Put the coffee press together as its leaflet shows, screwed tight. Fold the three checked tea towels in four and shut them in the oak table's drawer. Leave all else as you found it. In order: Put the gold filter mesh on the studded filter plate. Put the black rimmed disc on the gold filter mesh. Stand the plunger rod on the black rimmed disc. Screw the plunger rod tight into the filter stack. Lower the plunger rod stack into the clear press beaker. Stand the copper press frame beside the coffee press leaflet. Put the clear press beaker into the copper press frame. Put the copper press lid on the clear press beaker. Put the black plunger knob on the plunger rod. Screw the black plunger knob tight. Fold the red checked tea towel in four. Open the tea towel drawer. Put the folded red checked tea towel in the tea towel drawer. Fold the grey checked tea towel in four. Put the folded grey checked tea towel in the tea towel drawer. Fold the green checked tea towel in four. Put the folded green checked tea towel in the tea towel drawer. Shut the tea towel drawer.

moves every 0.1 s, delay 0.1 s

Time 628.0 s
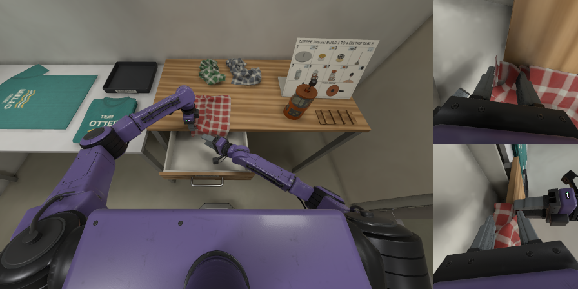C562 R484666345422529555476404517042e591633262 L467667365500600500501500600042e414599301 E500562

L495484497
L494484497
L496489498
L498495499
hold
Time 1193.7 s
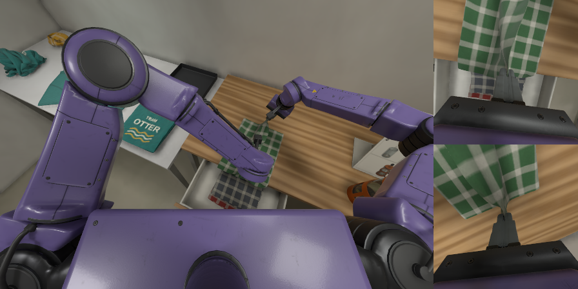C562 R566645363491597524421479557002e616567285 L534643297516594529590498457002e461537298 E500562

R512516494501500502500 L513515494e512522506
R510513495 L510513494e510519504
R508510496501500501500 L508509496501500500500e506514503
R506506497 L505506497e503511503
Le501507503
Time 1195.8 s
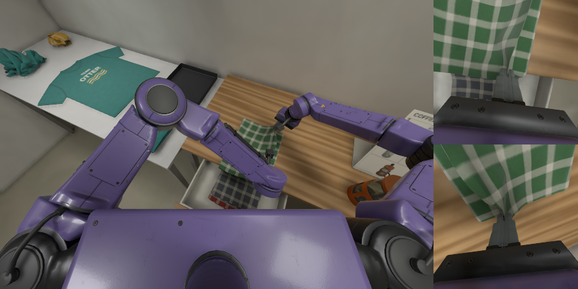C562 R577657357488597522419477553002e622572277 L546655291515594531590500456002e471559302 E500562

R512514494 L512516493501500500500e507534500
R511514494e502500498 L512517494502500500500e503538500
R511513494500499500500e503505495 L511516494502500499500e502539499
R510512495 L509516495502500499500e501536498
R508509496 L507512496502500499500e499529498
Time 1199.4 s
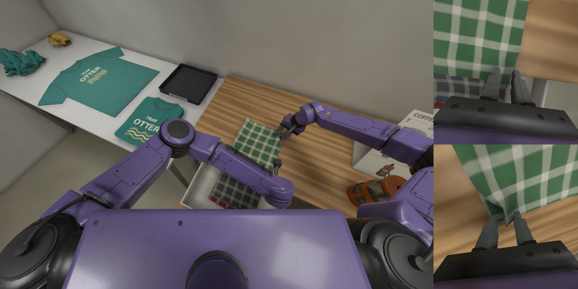C562 R585663353487597522417478551032e625575273 L555663287516593533590500456024e472589300 E500562

R496478502 L503479499
R491474503 L499472500
R486472504 L495468502
R482474505 L492467503
R479478506 L491469504
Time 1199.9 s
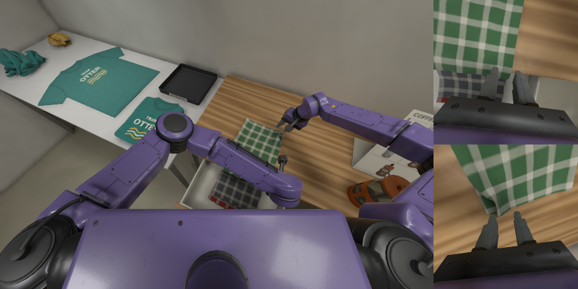C562 R582653355487597522417478551032e625572272 L555652287516593533590500456030e472583302 E500562

R481485505 L492475504
R485490503 L493482504
R491495502
L498497501
R499501500
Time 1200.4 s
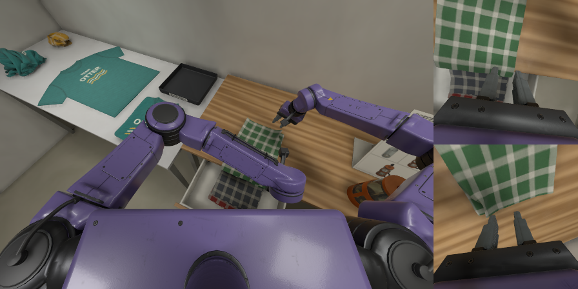C562 R576647356487597522417478551032e624569275 L552643288516593533590500456030e468577304 E500562

hold
hold
hold
R498501499499501500500 L499500500501501500512
R497501497498503500500 L499500501
R495501495497506499500 L498500502501503500500
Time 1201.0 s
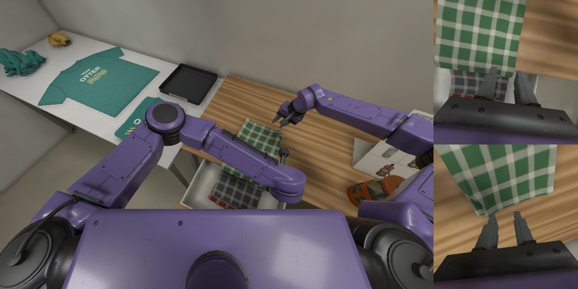C562 R575647356487597521417478552032e623569276 L552643288516593534590501456042e468577304 E500562

R493503492496509499500 L497500503501504500500
R491505491495512498500 L496500504501505500500
R490508489494514498500 L495499505502506500500
R490510489493516498500 L494499507503508500500
R490512489493517498500 L493498508503509500500
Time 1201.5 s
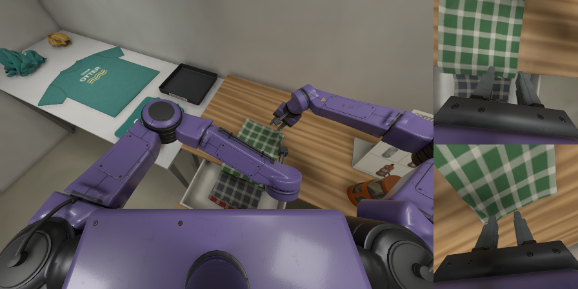C562 R572649353492598516426484566032e622568278 L551643290518592534586502450042e466576305 E500562

R491515490493517498500 L492498508503511500500
R493516491493517498500 L492498509503511500500
R494518492493516499500 L491498509504512500500
R496519494493516499500e492510511 L491498510504512500500
R497521495493515499500 L490498510504512500500
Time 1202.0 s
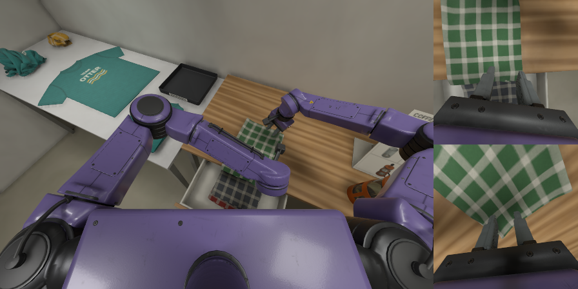C562 R569655349498600507445493583032e618569283 L547641293524590536577504436042e460574307 E500562

R498522497494515498500 L490498510504512500500
R499524498496510499500 L490498510504512500500
R499526498498505499500 L490498510504513500500
R500522499 L490498510503513500500
R500517499 L491499510504513500500
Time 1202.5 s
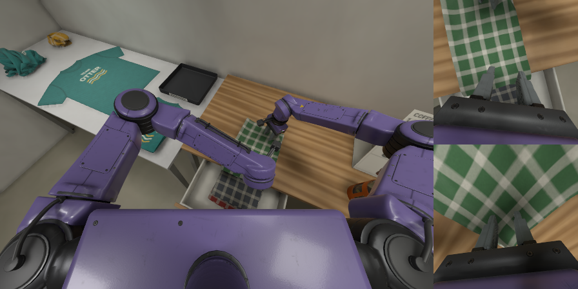C562 R568665347500600500459500591032e615574287 L543640298531588536564509423042e452572310 E500562

R500509500 L490499510504513500500
R500505500 L490499510504513500500
R500501501 L490499510504512500500
R501501502 L490499510504512500500
R501501503 L490500510504512500500
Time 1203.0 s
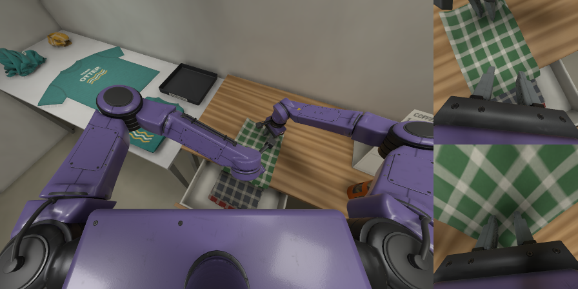C562 R568668348500600500459500591032e614576288 L539639302538586534548513413042e443570311 E500562

R502501504 L490500510504513500500
R502501504 L489500511503513500500
L489500510503513500500
L489500510504512500500
R500500501500500500510 L489501510504512500500
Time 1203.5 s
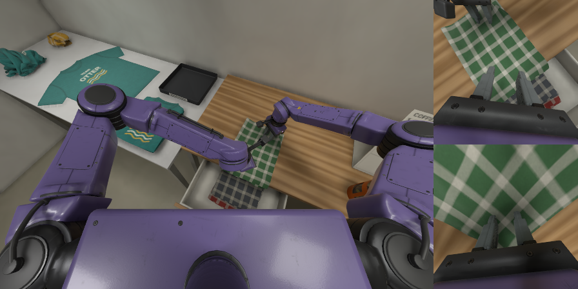C562 R569668349500600500459500591032e613576288 L534639307544584531531518407042e433569311 E500562

R500496500 L489501510504513500500
R500491500 L489501510504513500500
R500483500 L489500509504513500500
R500477500500501501500 L489500509504512500500
R499474500503505504500 L489500509504512500500
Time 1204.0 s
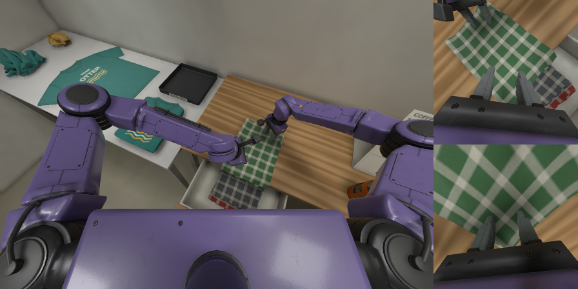C562 R569664349500600500459500591042e614574288 L530638311550582527512524404042e424568309 E500562

R499475500506509507500 L488500509504513500500
R499476498509513509500 L488501509504513500500
R499477497510515510500 L488500509504513500500
R500477494510515511500 L488500509504512500500
R501479492510515511500 L487500509504512500500
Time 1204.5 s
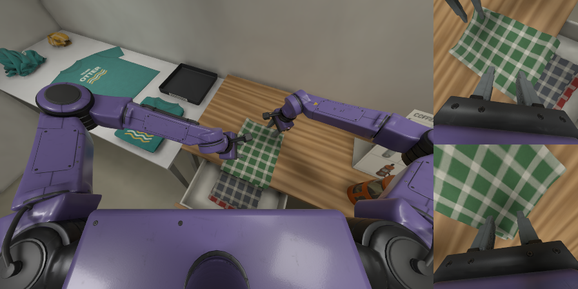C562 R568653348490599511475486596042e621571280 L525638315555581522494530405042e416566307 E500562

R502480489510515512500 L487501509503513500500
R502482486510515512500 L488501509503513500500
R504483484510515512500 L488501509503512500500
R505485482510515511500 L489501508504511500500
R505487479510515511500 L489501508504511500500
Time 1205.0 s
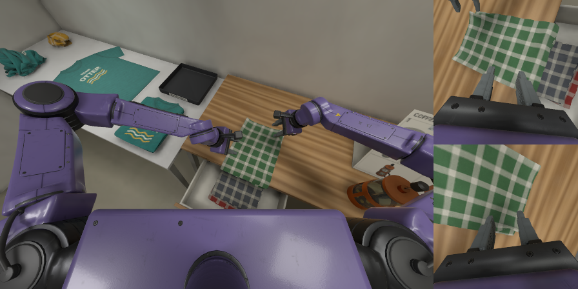C562 R570644343478593530500469595042e629572263 L519638319558580516477535409042e410563305 E500562

R506488477510515511500 L489501507503510500500
R506490476510515511500 L490501506503509500500
R507492475509515510500 L491501506502508500500
R506495476508513509500 L493501504502507500500
R506497478507511508500 L494500504502506500500
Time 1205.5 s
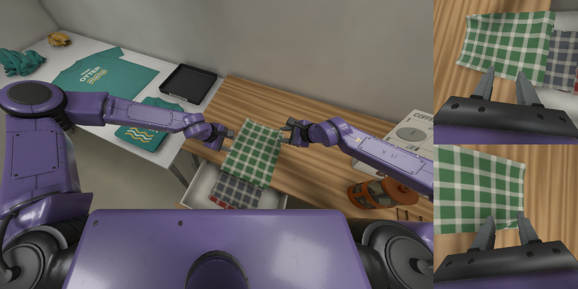C562 R572639333473583549527458587042e634574242 L515638322560579511464539415042e406561303 E500562

R505498484506508506500
R503499488504505505500 L497501502501502501500
hold
hold
hold
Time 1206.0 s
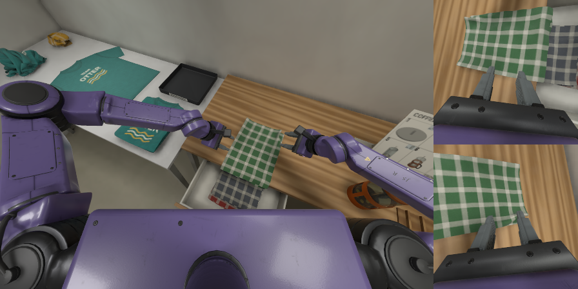C562 R574638327472577557539455580042e633575228 L514638323560579510460541418042e405561302 E500562

hold
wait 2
R500501501 L499501501
R500501502 L499501502 B498500498
R499501504 L499501504 B497500497
R498501505 L499501504 B496500494
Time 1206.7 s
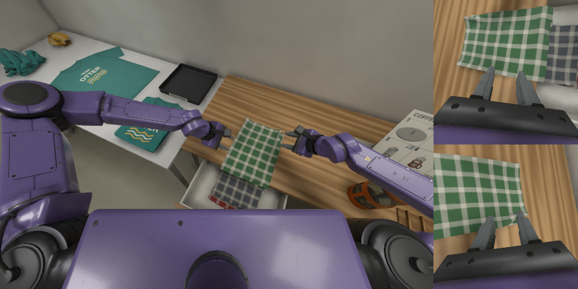C562 R574638327471577557539455581042e633575228 L514638323560579510460541418042e405561302 E500562

R498501506 L499500505 B495500493
R498501509 L498501507 B494500491
R497501511500499500500 L497501509500499500500 B493500490
R496501512 L495501510 B492500488
R494501515500498500500 L494501512500498500500 B490500488
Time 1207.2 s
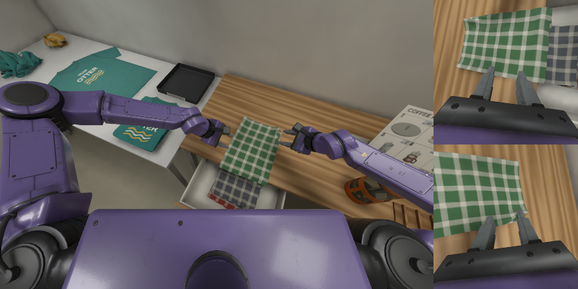C562 R573638331471577557538455581042e634575232 L513638326560579510460540418042e405561302 E500562

R493500516500498500500 L492500513500498500500 B489500487
R491500518 L492500513500497500500 B488500485
R490500520500498500500 L491500515 B487500484
R489501522501497500500 L490501516500497500500 B487500482
R489501523501497500500 L489501518500497500500 B486500481
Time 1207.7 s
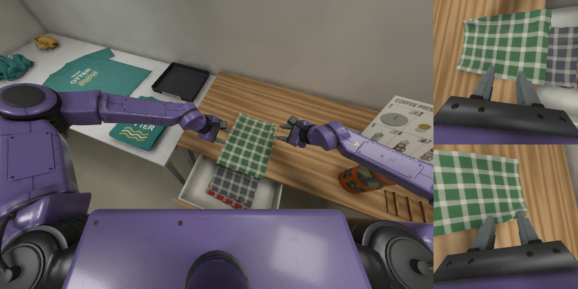C562 R570638338470577556536455582042e634574242 L510638331560579512463540416042e403562301 E500562

R488501524501497500500 L488501518500497500500 B485500480
R486500526500497500500 L487501519500497500500 B484500480
R485500526500496500500 L486501519500496500500 B484501478
R484500527500496500500 L485501520500496500500 B483501477
R483501528500496500500e490501532 L485501520500496500500e497502498 B483501477
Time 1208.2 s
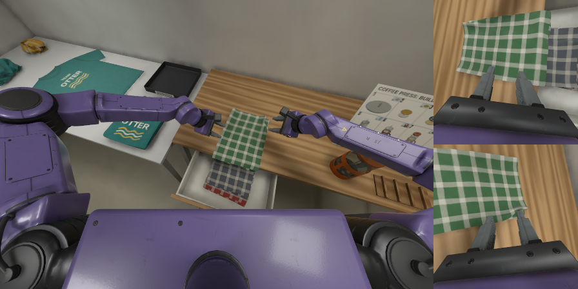C562 R564638349467577554532455583042e632573255 L505638339559579514467540415042e401563300 E500562

R481501530500496500500 L483501521500496500500e493503496 B482501478
R479501530500496500500 L481501521500496500500 B482501477
R478500530501496500500 L479501521500495500500 B481501477
R478500530501496500500 L479501520500495500500 B481501476
R478500530501495500500 L479500521501495500500 B481501477
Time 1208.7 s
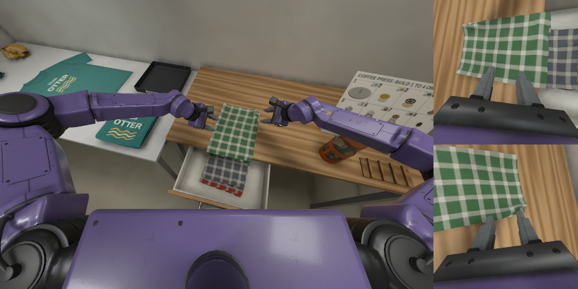C562 R556638362464577552527455585042e626573270 L497638348558579518472540413042e398564298 E500562

R477500530500495500500 L480500521501496500500 B481501477
R475500530500495500500 L479501521500495500500 B482501478
R474501530500495500500 L477501520500495500500 B482501478
R474501529501495500500 L476501519500495500500 B482501479
R474501529501495500500 L476501519500495500500 B481501479
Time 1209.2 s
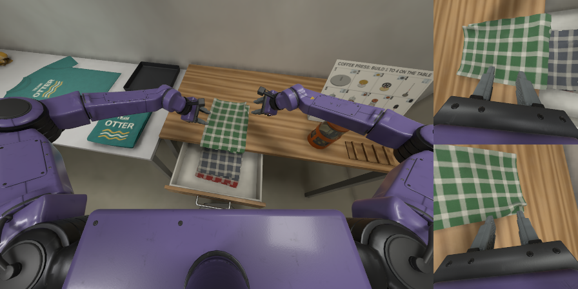C562 R546638375460577549520455587042e617572284 L488638357557579522479540411042e395566296 E500562

R474500527501495500500 L477501518500495500500 B482501480
R474500526500496500500 L477501517500495500500 B482501480
R473500526500496500500 L477501516500495500500 B483501482
R473501525500496500500 L476501516500495500500 B483501482
R473500523501495500500 L477501514500495500500 B485501483
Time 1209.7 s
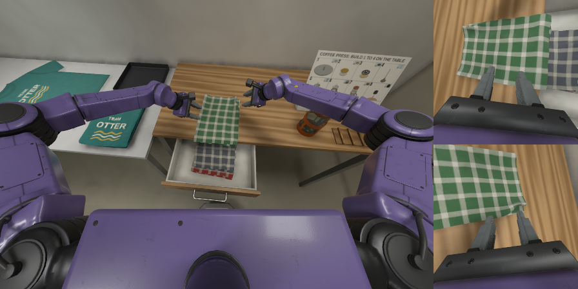C562 R534638387457577546514455588042e605574295 L478638365555579526485540410042e392567294 E500562

R474501522501496500500 L478501514500496500500 B485501484
R476500521501496500500 L479501513500496500500 B486501485
R476501520500496500500 L480501512500496500500 B486501486
R477500518500496500500 L480501510500496500500 B487501487
R478501516500497500500 L481501509500496500500 B488501488
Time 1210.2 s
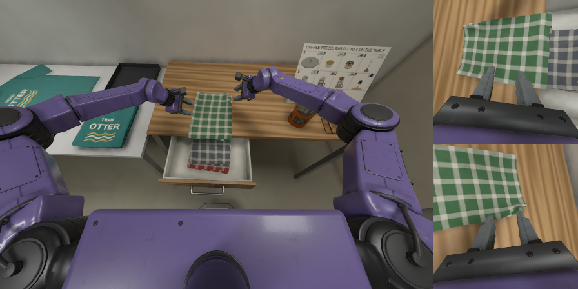C562 R523638397454577543508455589042e592577303 L469638371554579530491540409042e390568292 E500562

R480501515500497500500 L482501509500497500500 B489501489
R481500514501497500500 L484501508500497500500 B491501489
R483501512500497500500 L486501507500497500500 B491501490
R484501510 L487501506500497500500 B492501491
R486501508500498500500 L487501505 B493501493
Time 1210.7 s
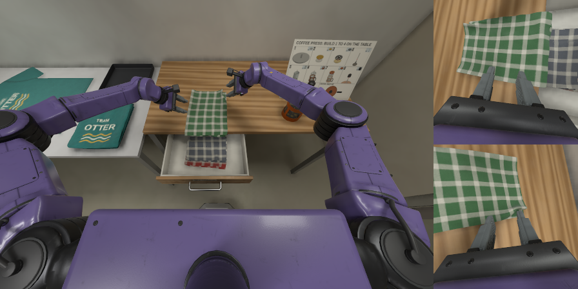C562 R515638403451577541503455589042e580580308 L461638375552579533496540409042e388569291 E500562

R486500507501498500500 L488500503500498500500 B495501495
R487501506 L489501502500498500500 B496501496
R489502505500499500500 L492501502 B497501497
R492501503500499500500 L494502501 B498501497
R495501502 L496501500500499500500
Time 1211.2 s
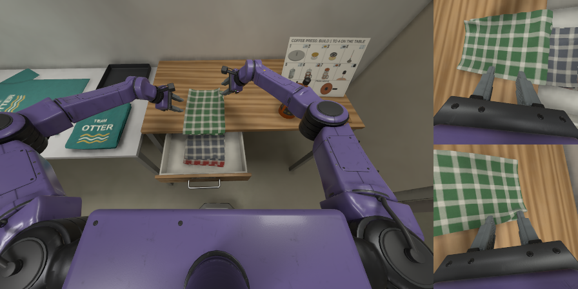C562 R509638406450577540501455589042e571581309 L456638376551579534499540409042e387569289 E500562

R496501501 L497501499
R497501500 L497501499
R498501500500499500500 L497501499
R498501500
R499501500
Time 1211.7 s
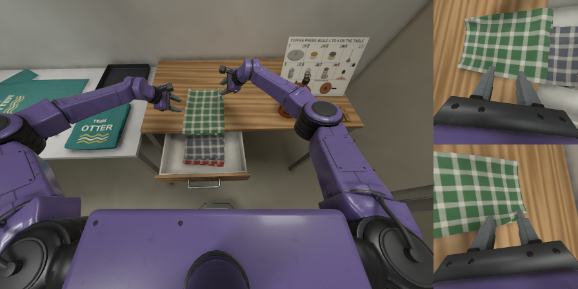C562 R507638406450577539500455589042e568581309 L454638376551579535500540409042e386569288 E500562

hold
hold
R500501498 L500501499501500500500 B500500500
R500501495501500500500 L500501498
R501501491503500500500 L500502495503500501500
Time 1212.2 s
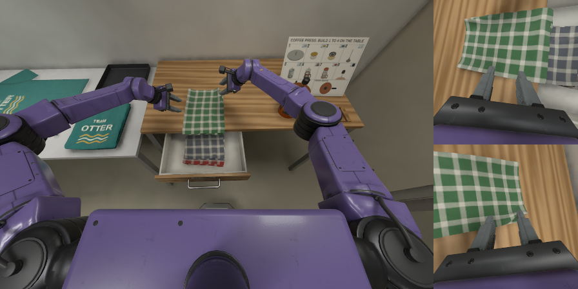C562 R507638406450577539499455589042e568582309 L454638376551579535500541409042e386569288 E500562

R502500486505499499500 L500502493505500501500
R502500481506499499500 L500503491507501502500
R502501476507499499500 L500504489508501502500
R501502472508499499500 L501505487510501502500
R502503470510499499500 L501506485511501502500
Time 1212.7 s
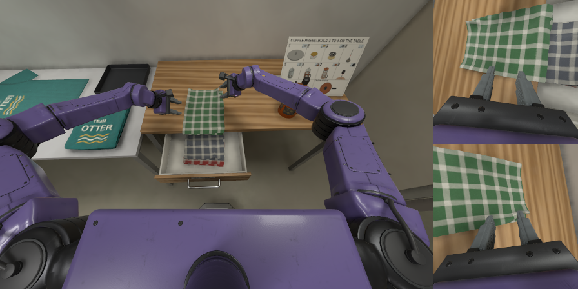C562 R507638399450575545498448585042e579579308 L454639373549577541498548413042e383569285 E500562

R502503468510499498500 L501507485512501502500
R502504466511498498500 L501507484512501503500
R501505466510498498500 L501508484512501503500
R500506466510498499500 L502509484512502503500
R500506467511499499500 L502510484512502502500
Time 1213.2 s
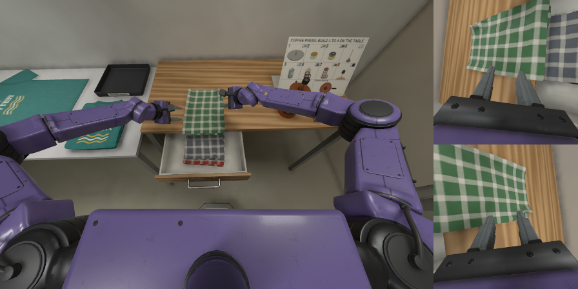C562 R508640385452568555495435576042e593574303 L455642366547570554495563423042e379569280 E500562

R500507467511499499500 L503510484512502502500
R501507469512499499500 L503510484513501502500
R501507470512498498500 L503510484513501503500
R501508469512498498500 L503511483513501503500
R500510467513498498500 L503511483513501503500
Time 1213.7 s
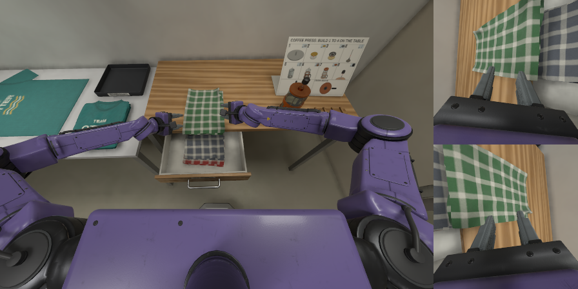C562 R508642371452559565492423563042e603581297 L456646359546561565490576436042e374577273 E500562

R500513466513499498500 L503513482513501503500
R500517465514499498500 L503514483513501503500
R500519467514499498500e509533480 L503515484513501503500
R500521470514498498500 L503516487513501503500
R500523476514498498500 L503517490512502502500
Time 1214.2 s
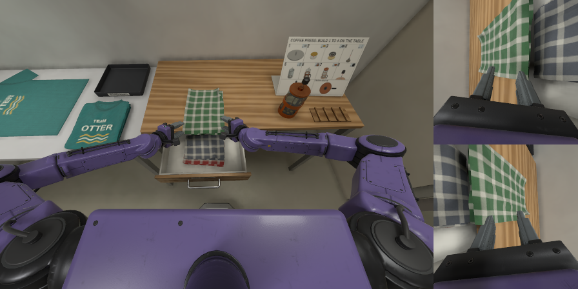C562 R508648357452547574488413547042e608592289 L457651352545550574486586451042e373586266 E500562

R499524482514498498500 L503518494511502502500
R498526488511499499500 L502520497508501502500
R498527493508499499500 L501522498506501502500
R499527497506499499500 L501523499505500501500
R499527499505499499500 L500523499
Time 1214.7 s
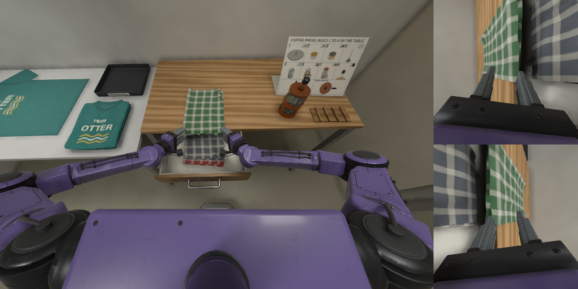C562 R508658350451535580485406532042e608604283 L458659350545541580483591463042e374594264 E500562

R499524499 L500521499503500500500
R499521500503500500500 L500518499
R499516499e494511496 L500514500502500501500
R499511500e496509496 L500509500
R500507500 L500505500
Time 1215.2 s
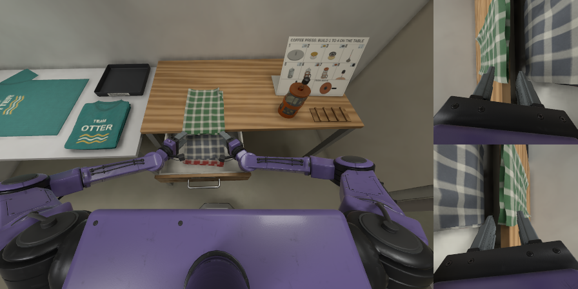C562 R507667350451531581484405527042e605610282 L458667349545538581482593467042e376599265 E500562

hold
hold
hold
R500501501500500500513 L500501502
R499502503 L500502503
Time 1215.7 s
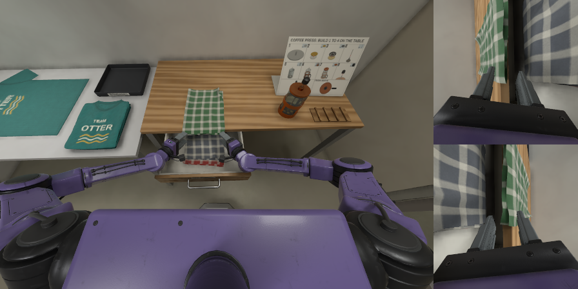C562 R507668350451531581484405527045e604612281 L458668349544538581482593467042e377600265 E500562

R499504507 L500503506
R498505510 L500504508
R499505512 L501503511501501500500
R499504513500500499500 L501503512
R499503513 L500502513e504505503
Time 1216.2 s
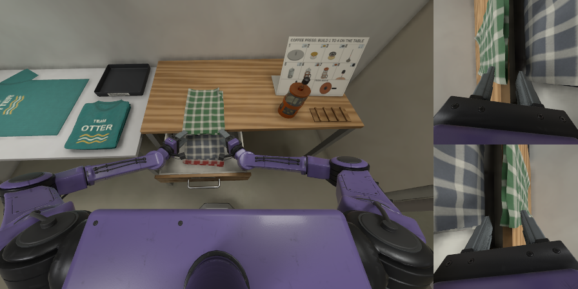C562 R507670354451531581484405527055e602612282 L458669352545537581482593467042e378601266 E500562

R499503514 L500502512
R499502513 L500502512
R500502513 L499502511
R500501510 L499501509
R501501507 L500501506
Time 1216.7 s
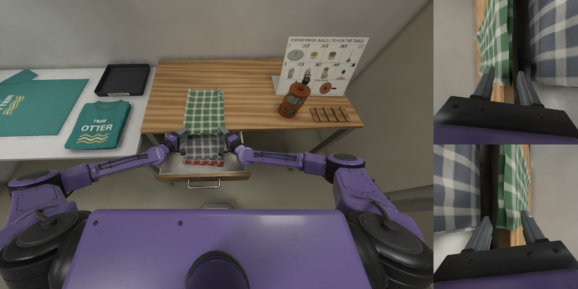C562 R506670359451531581484405527055e600612285 L458669358545537581482593468042e380603268 E500562

hold
R500501501
hold
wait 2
R501499500 L500500500
R501498499501500500489 L499499500500500499495
